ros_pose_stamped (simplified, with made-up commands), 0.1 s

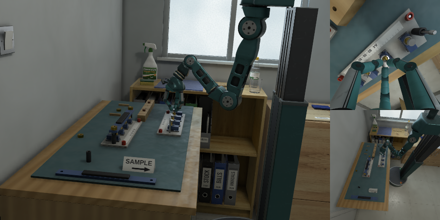R 408 -76 934, 0 -1 -100, -95 -33 1, 10, tips 0 -14 151, 12 7 151, -11 7 151. Base. Camera 275 1634 1409, 10 -96 -27, -99 -12 5
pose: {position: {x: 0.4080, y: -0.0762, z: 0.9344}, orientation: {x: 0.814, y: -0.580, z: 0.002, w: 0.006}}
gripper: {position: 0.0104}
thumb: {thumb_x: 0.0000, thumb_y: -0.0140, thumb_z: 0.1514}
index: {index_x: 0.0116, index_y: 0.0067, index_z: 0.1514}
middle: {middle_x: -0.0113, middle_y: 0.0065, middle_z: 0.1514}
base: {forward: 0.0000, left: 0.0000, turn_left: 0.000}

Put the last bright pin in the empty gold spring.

pose: {position: {x: 0.4081, y: -0.0763, z: 0.9305}, orientation: {x: 0.814, y: -0.580, z: 0.003, w: 0.006}}
gripper: {position: 0.0000}
thumb: {thumb_x: 0.0000, thumb_y: -0.0051, thumb_z: 0.1471}
index: {index_x: -0.0003, index_y: -0.0001, index_z: 0.1450}
middle: {middle_x: 0.0006, middle_y: -0.0003, middle_z: 0.1449}
